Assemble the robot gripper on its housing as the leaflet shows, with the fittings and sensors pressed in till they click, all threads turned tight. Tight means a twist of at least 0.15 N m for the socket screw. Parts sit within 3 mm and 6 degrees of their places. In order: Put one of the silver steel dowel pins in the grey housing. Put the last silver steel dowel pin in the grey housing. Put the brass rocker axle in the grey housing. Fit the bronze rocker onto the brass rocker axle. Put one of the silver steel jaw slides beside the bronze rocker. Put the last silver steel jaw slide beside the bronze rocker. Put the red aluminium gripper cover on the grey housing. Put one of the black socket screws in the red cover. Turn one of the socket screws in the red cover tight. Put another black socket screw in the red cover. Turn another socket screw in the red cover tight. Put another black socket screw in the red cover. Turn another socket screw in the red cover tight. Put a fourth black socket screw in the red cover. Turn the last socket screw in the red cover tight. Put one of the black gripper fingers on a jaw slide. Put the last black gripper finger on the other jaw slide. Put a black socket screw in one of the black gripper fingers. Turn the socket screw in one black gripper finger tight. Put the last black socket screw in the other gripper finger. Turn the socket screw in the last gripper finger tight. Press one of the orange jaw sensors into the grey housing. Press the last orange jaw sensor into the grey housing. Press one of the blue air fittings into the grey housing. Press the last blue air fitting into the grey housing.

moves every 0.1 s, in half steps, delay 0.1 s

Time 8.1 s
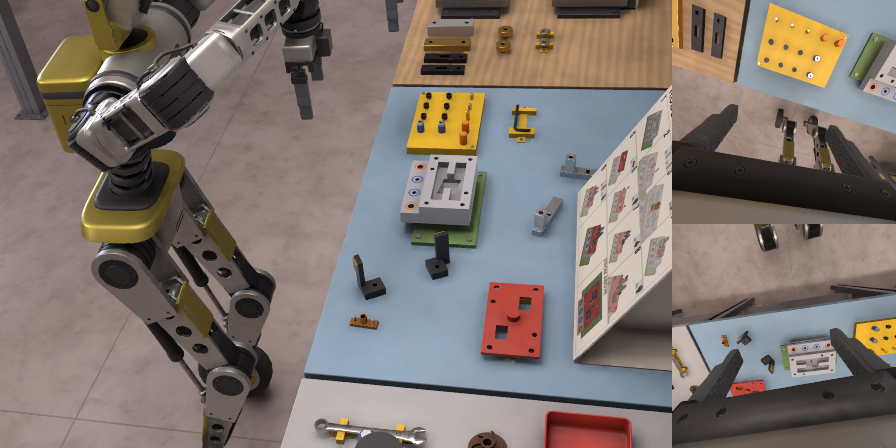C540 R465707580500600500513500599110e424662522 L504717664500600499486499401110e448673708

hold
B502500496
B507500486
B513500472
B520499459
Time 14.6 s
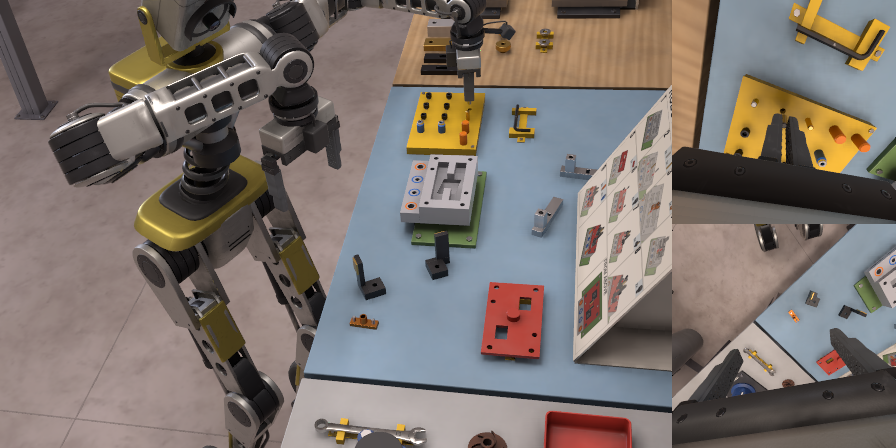C540 R465707519500600500566500575110e398662492 L539764660501600500491500400007e482717703

L461470394499528502500e550470480
L455484378499534502500
L453486377500536500500
L451488376500534500500
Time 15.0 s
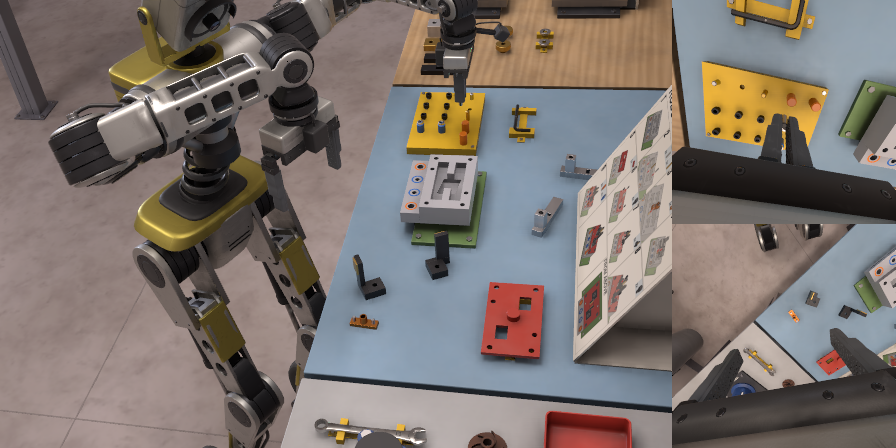C540 R465707519500600500566500575110e398662492 L531756638500600501470501405007e495710697

L452488374497534501500
L454488375497536501500
L455488378497534501500
L458498390499530502500e567448405
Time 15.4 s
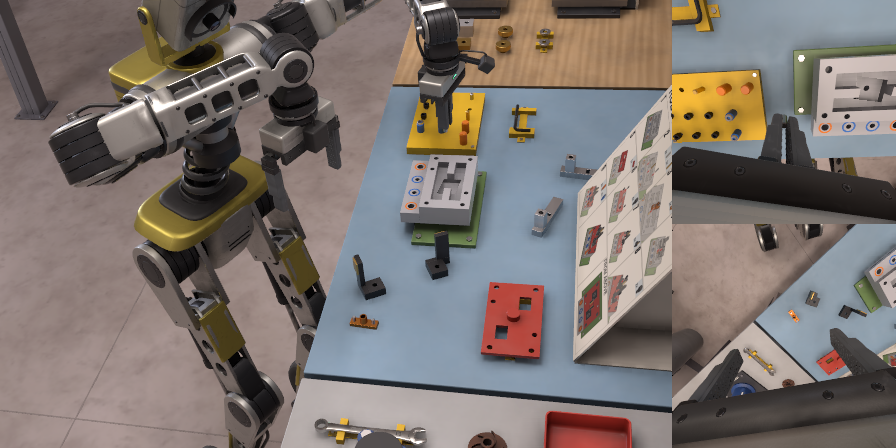C540 R465707519500600500566500575110e398662492 L521754612501600501446501416007e513699680

L466512409499526502500
L482522446498516499500
L494526480
L499518497
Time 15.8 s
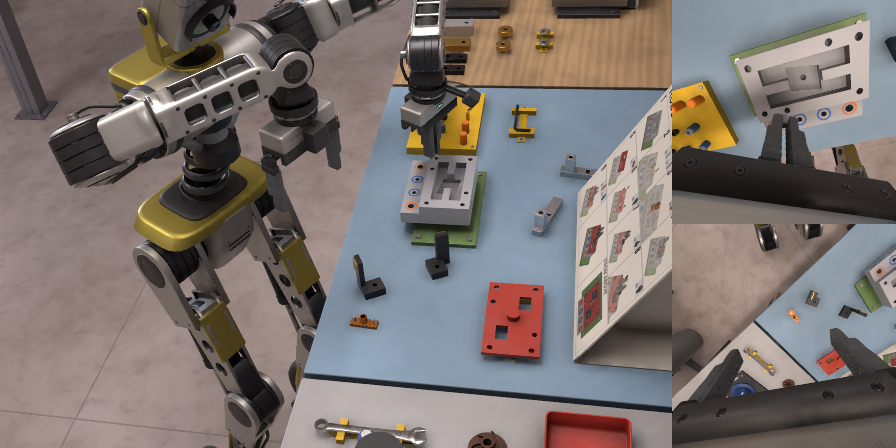C540 R465707518500600500566500575110e398662492 L515756596500600501434501425007e520694667

hold
hold
hold
L501504498
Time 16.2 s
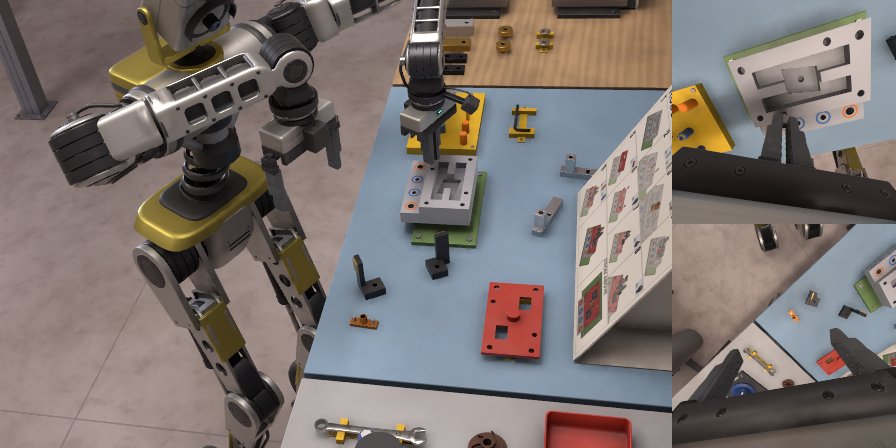C540 R465707519500600500566500575110e398662492 L515758596500600500434500425007e520694667

L501510498
L500512500
L500512500
hold
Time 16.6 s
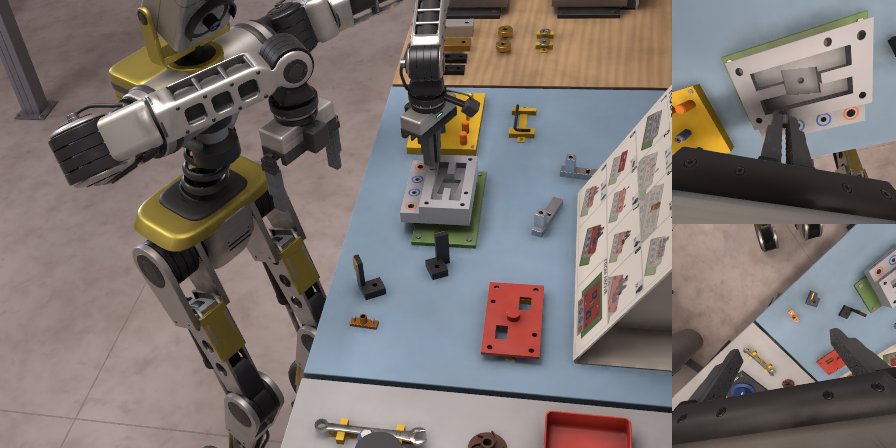C540 R465707519500600500566500575110e398662492 L515760596500600500434500425007e520695667

hold
hold
hold
L500504500
L500510500
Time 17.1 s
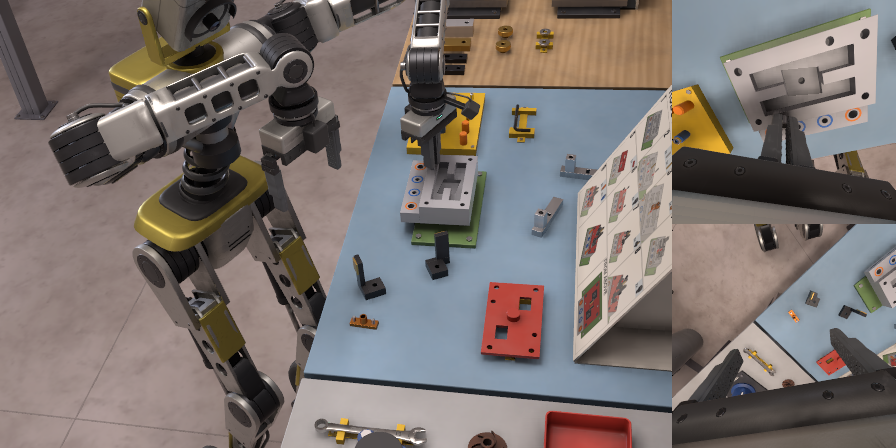C540 R465707519500600500566500575110e398662492 L515761596500600500434500425007e520695667

L501512498
L501512498
hold
L500502500500500500511
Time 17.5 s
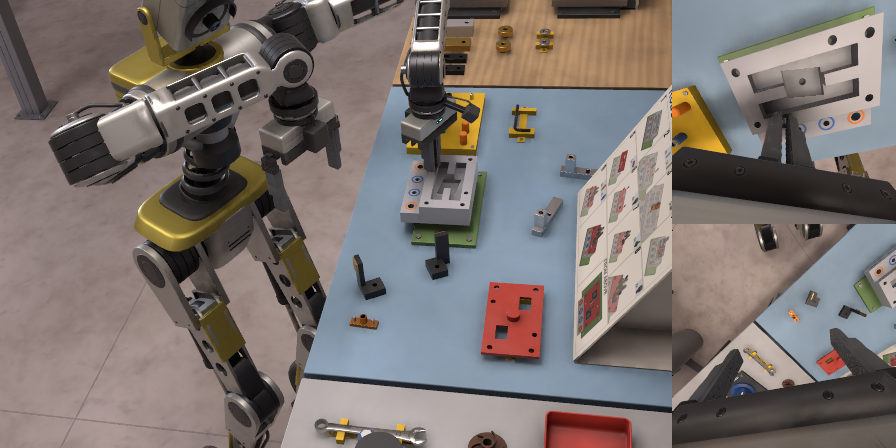C540 R465707519500600500566500575110e398662492 L515763596500600500434501425007e521696667

L500500500
hold
hold
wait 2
L501478503
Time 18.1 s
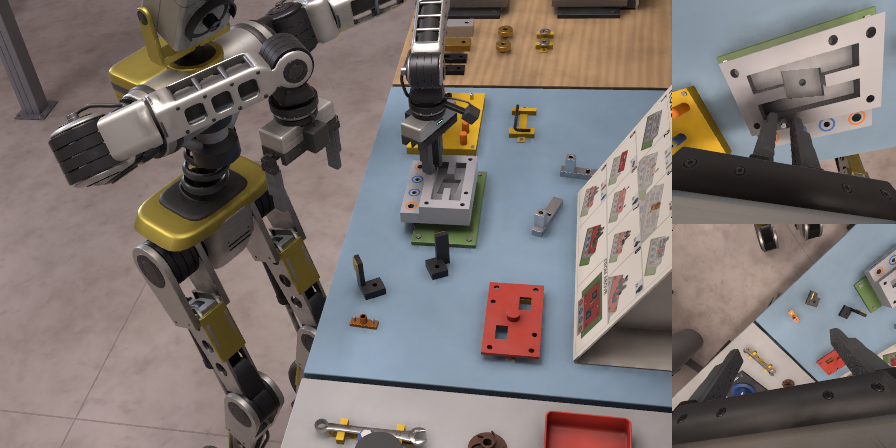C540 R465707519500600500566500575110e398662492 L515763596500600500434500425018e521696667

L504460511500496500508
L518466549500484500500
L534484593500472500500
L542500619500466500500
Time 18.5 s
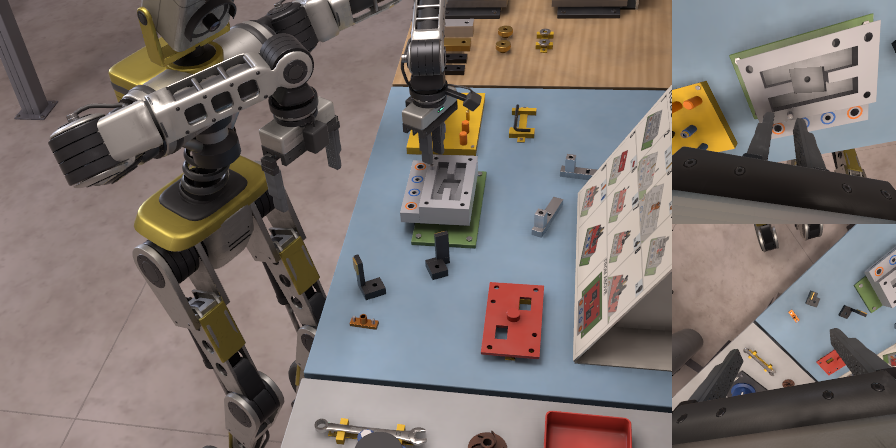C540 R465707518500600500566500575110e398662492 L517757603500600500440500420026e514698678

L544512624500462500500
L544516624500462500500
L543516626502462501500e409552569
L545516627502462501500
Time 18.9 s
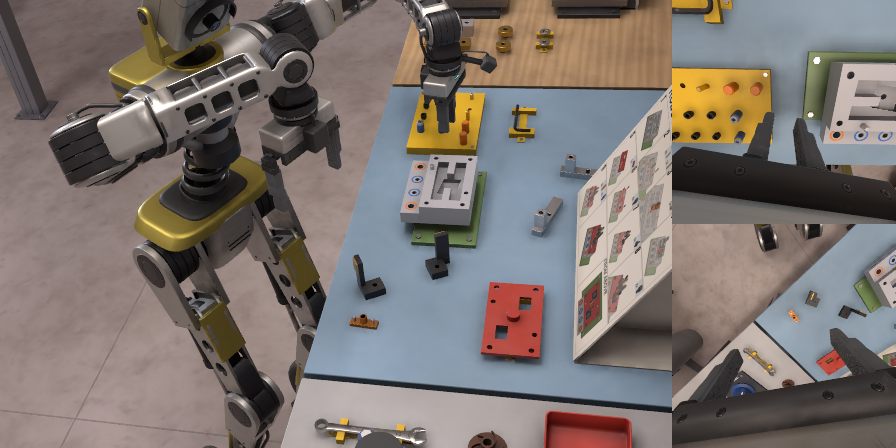C540 R465707519500600500566500575110e398662492 L527759630500600499464500407026e495710697

L546518625500462500500
L545518627503462499500e435530529
L544518624503462499500e453522517
L540524609503466499500e467512512
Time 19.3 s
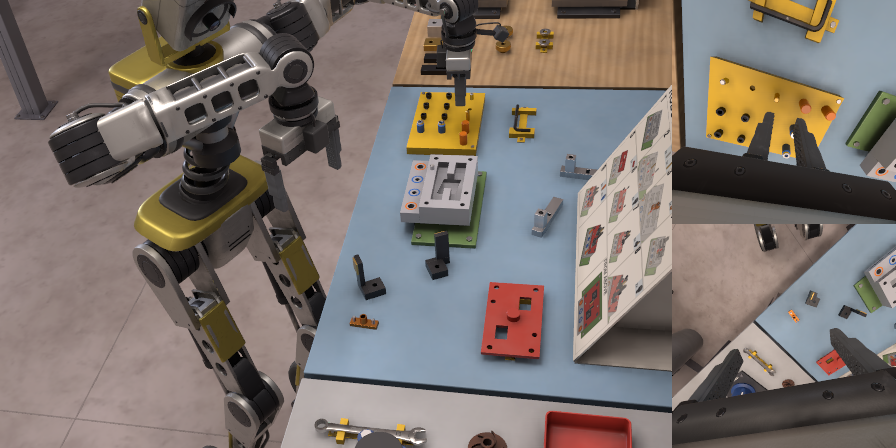C540 R465707519500600500566500575110e398662492 L536762657500600499492499400026e481716704

L533532591503474499500e477506507
L520534554503484499500e488506503
L508530521e497500501
L504516502
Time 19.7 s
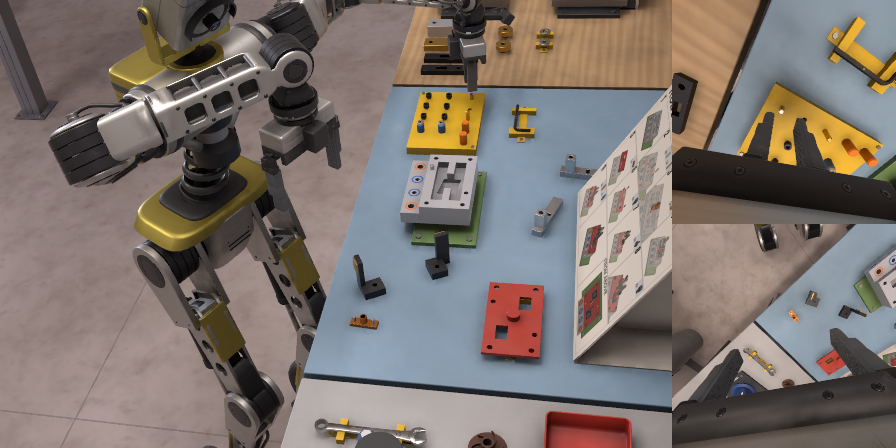C540 R465707519500600500566500575110e398662492 L542769672500600500509500400026e478717705

hold
L500500500
hold
hold
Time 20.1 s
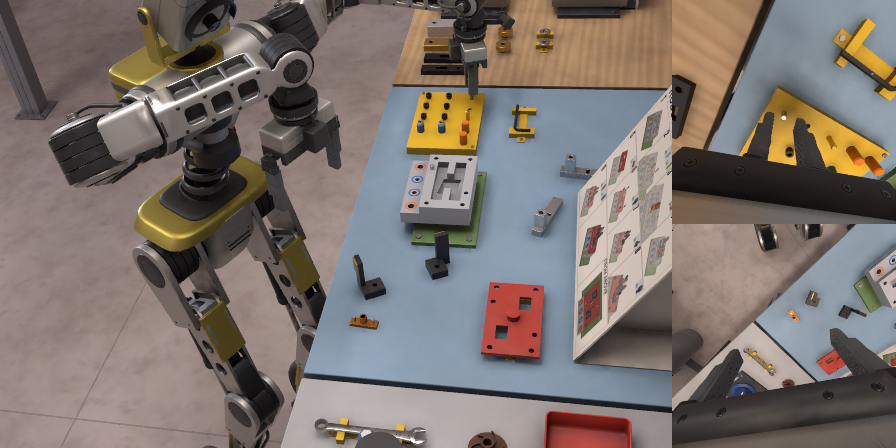C540 R465707519500600500566500575110e398662492 L542770672500600501509501400026e478717705

hold
L500518500
L500534500
L500526500
hold
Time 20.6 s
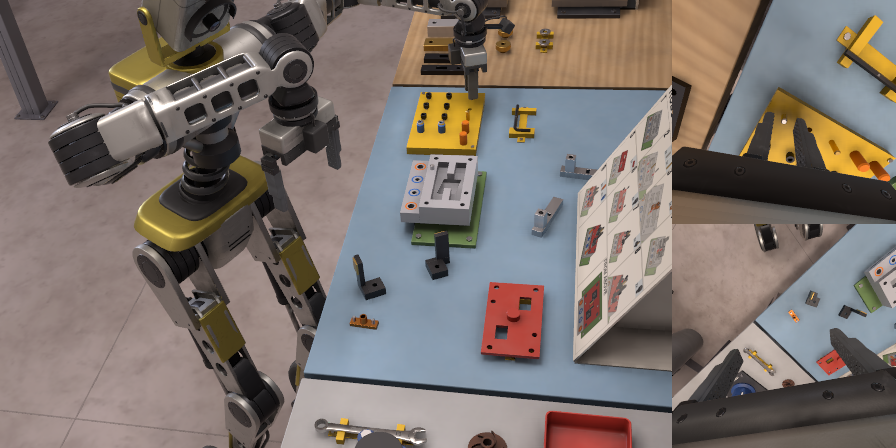C540 R465707519500600500566500575110e398662492 L542775672500600501509501400026e478717705

hold
L500500500500500500474
hold
hold
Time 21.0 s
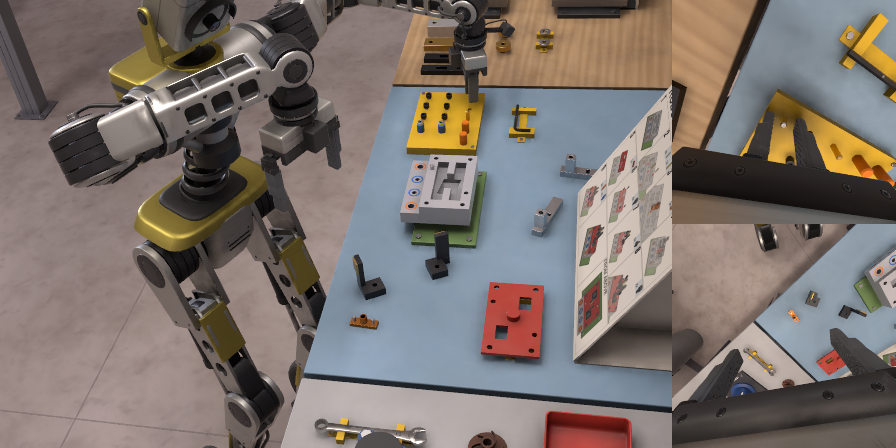C540 R465707519500600500566500575110e398662492 L542775672500600501509501400008e478717705

hold
hold
hold
L500480500
L501462494500502500500e501506498
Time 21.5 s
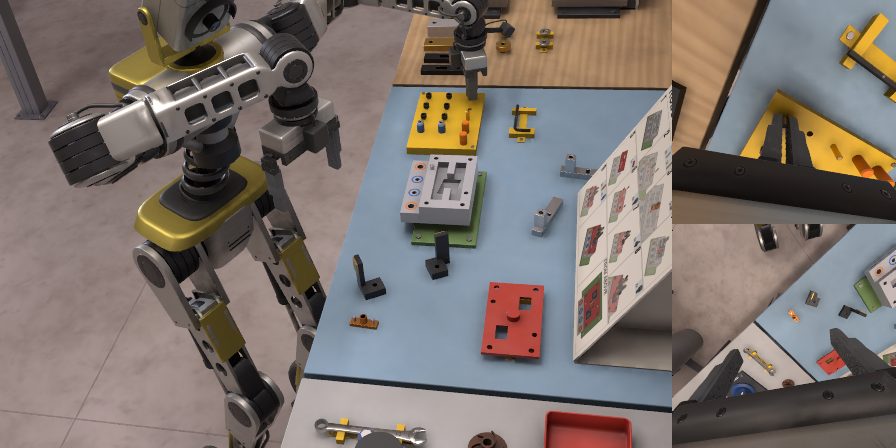C540 R465707519500600500566500575110e398662492 L542773672500600501509501400007e478717705

L495450467500508500500
L491444435500516500500
L487452405499522502500
L486466387499526502500
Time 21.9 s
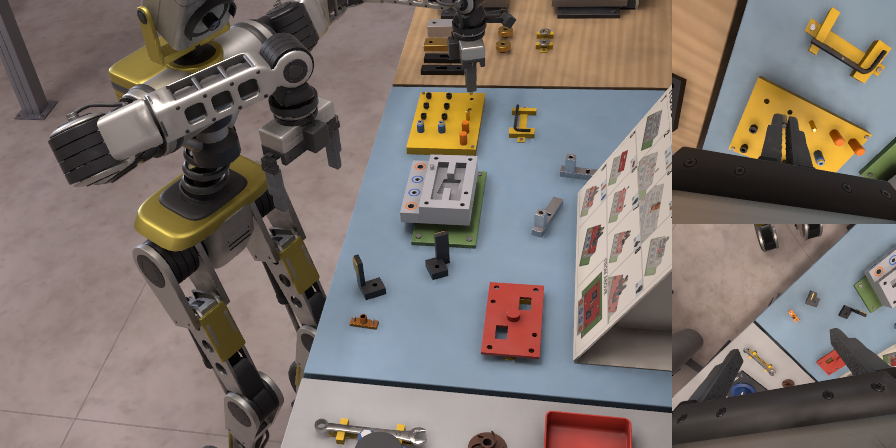C540 R465707519500600500566500575110e398662492 L540763660500600500498500400007e483715703

L485476380500528500500e568472469
L484480377500530500500e575472458
L484482377497530501500
L484482377497530501500
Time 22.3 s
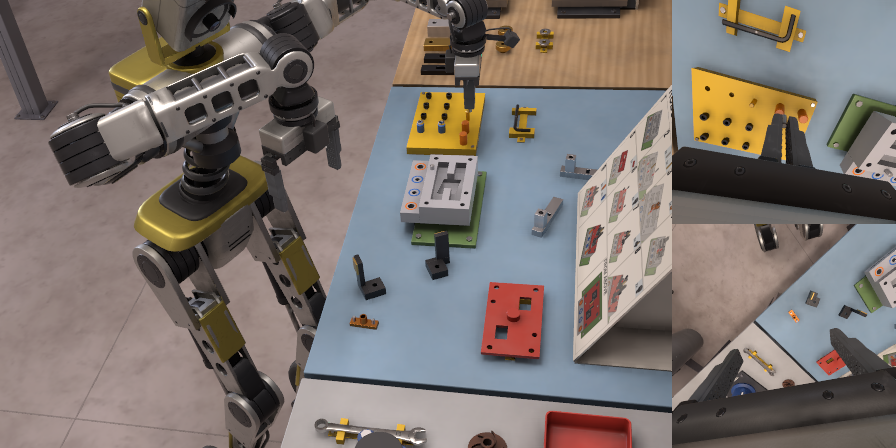C540 R465707519500600500566500575110e398662492 L537758633500600501476501403007e499708694

L484484377498530499500
L484484377500528500500
L484484377500528500500
L484486375498530499500e560452397
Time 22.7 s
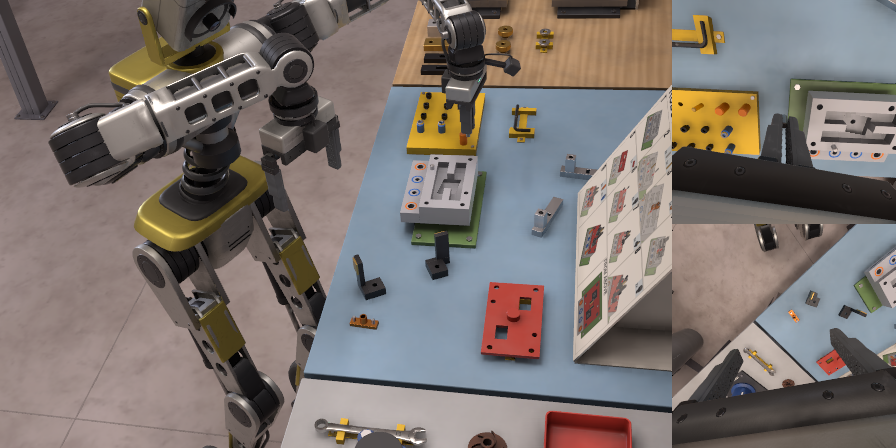C540 R465707519500600500566500575110e398662492 L533754607500600501456501410007e516697676

L484490375497530501500e550454389
L485492380497528501500
L485504393498524499500
L488518416498520499500
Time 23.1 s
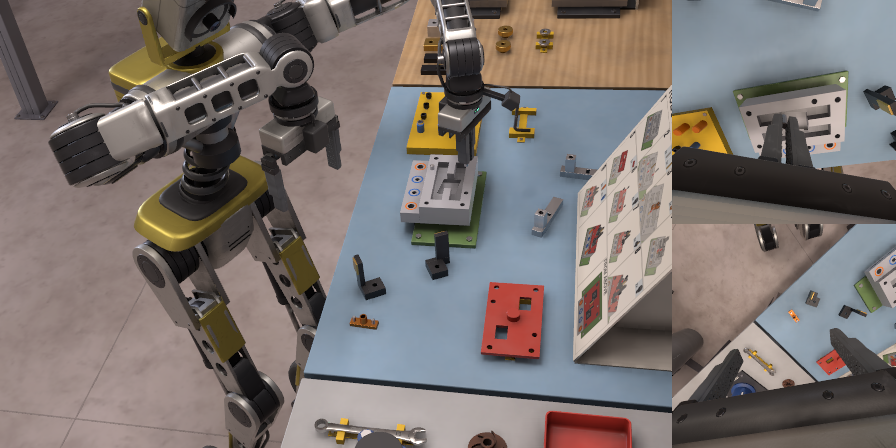C540 R465707519500600500566500575110e398662492 L529753582500600501438501421007e525690653

L495524452498512499500
L500524485
L503516499
hold
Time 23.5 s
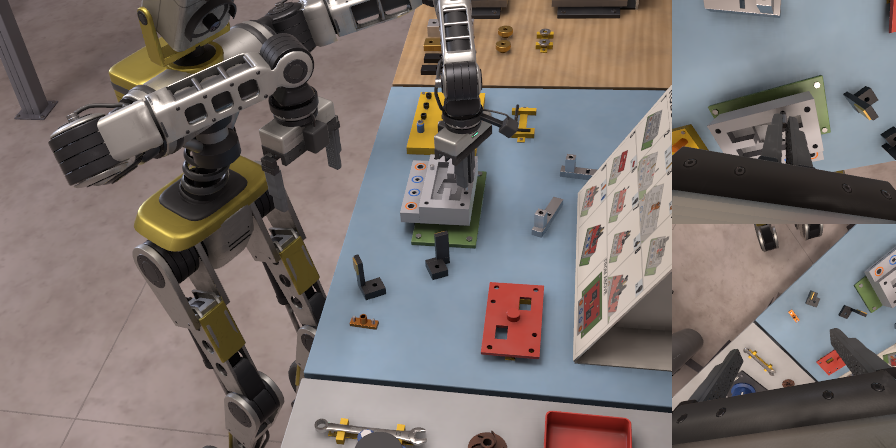C540 R465707519500600500566500575110e398662492 L528758575500600500434500425007e526691646

L502500501
hold
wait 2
L500504500
L499510502
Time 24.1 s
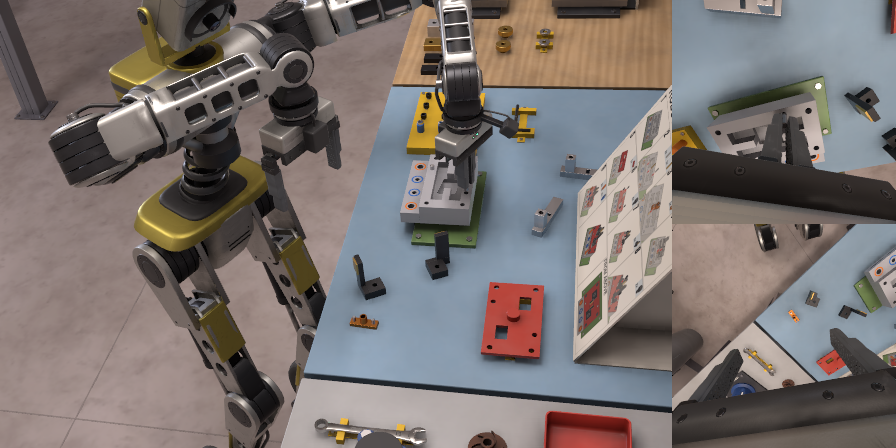C540 R465707519500600500566500575110e398662492 L529758575500600500434500425007e526691646

L499512502
L502512501
hold
L500502500
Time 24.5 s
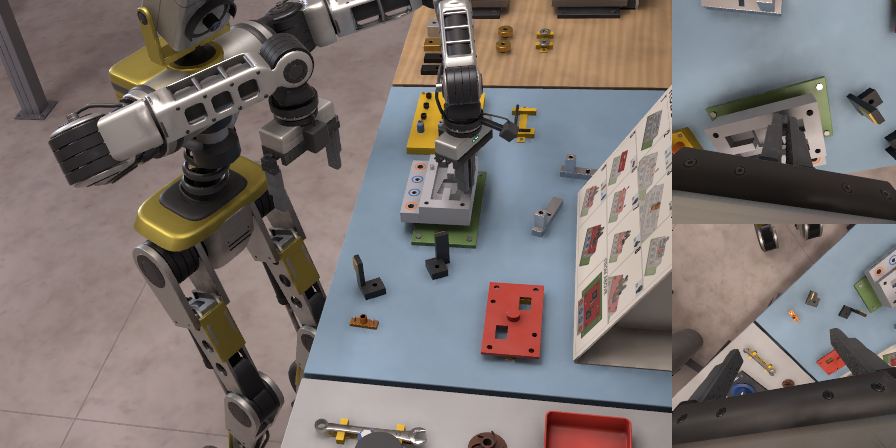C540 R465707519500600500566500575110e398662492 L529760576500600500434500425007e526692646

hold
hold
L500504500
L500510500
L500514500
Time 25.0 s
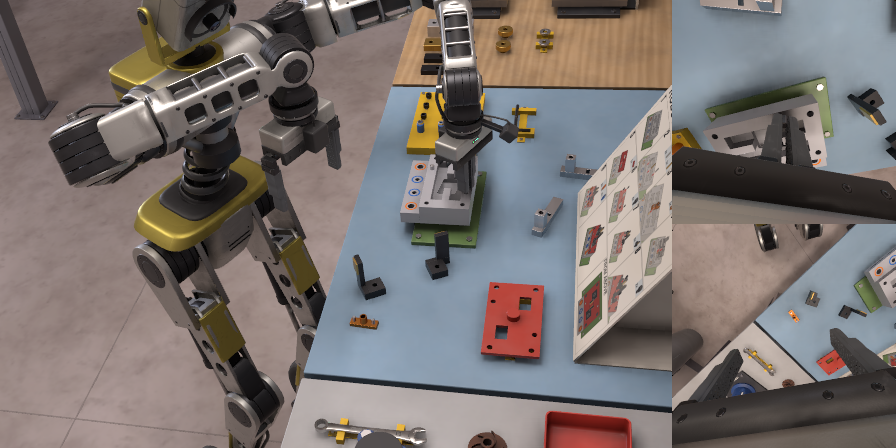C540 R465707519500600500566500575110e398662492 L528761576500600500434500425007e526692646

L500512500
hold
L500502500500500500512
hold
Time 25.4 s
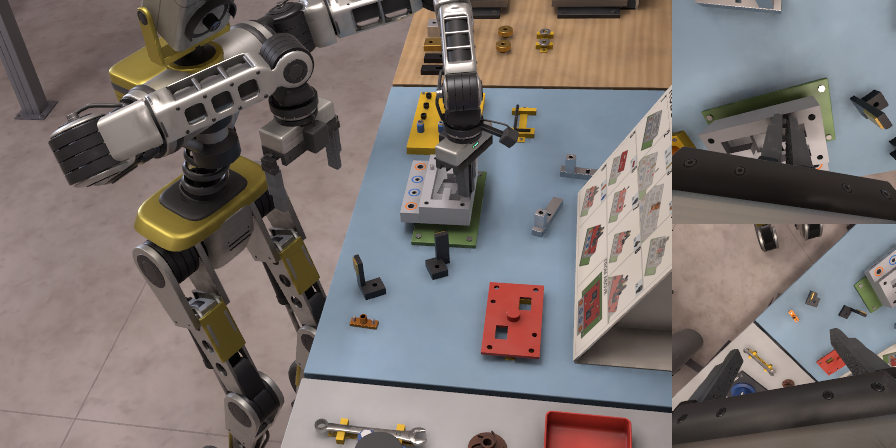C540 R465707519500600500566500575110e398662492 L529763576500600500434500425007e526693646

hold
hold
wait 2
L501480503
L502460512500498500507
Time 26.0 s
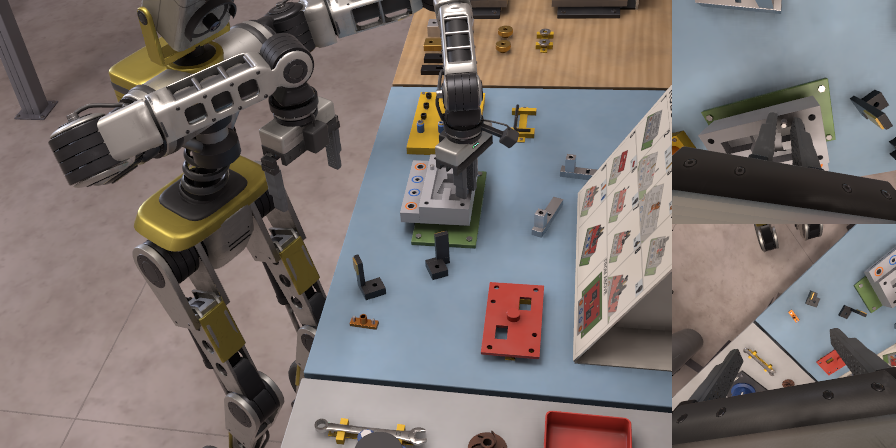C540 R465707519500600500566500575110e398662492 L529763576500600500434500425019e526692646

L504464550500490500500
L510482592500482500500e477502593
L516498618500478500500e465516616
L515506626500476500500e453530619
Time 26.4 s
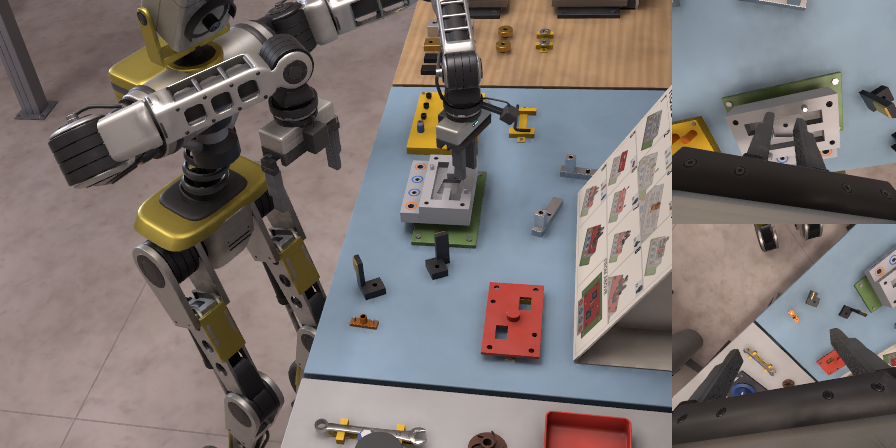C540 R465707519500600500566500575110e398662492 L530757589501600500441500419026e522693664

L514512628502476501500
L514512628502476501500
L514512628502474501500
L515512626500474500500
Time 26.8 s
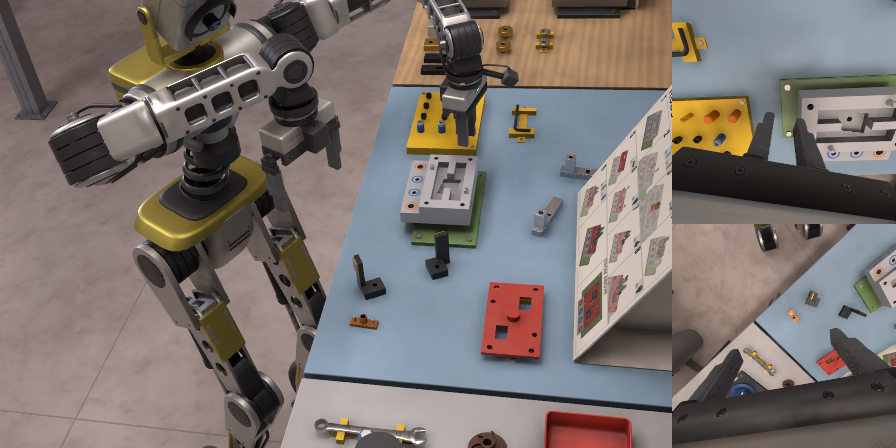C540 R465707519500600500566500575110e398662492 L534759617500600500457500410026e507703687

L515512626500476500500
L515514626502476501500e417550556
L513522610502478501500
L510530587502484501500
